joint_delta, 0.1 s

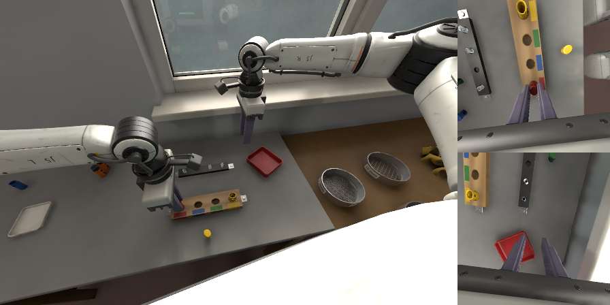R joints 103 38 -105 89 -80 83 -33, 509 -200 114, 0 0 -100, 99 -12 0, 36. L joints 93 27 -100 116 -91 81 -7, 358 66 58, 0 0 -100, -99 11 0, 17. Torso joints 328. Base. Camera 142 -23 494, 62 -19 -76, -30 -95 0

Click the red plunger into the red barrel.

R500499500497501501498500 L496501496499497498499491 T499 B500500500
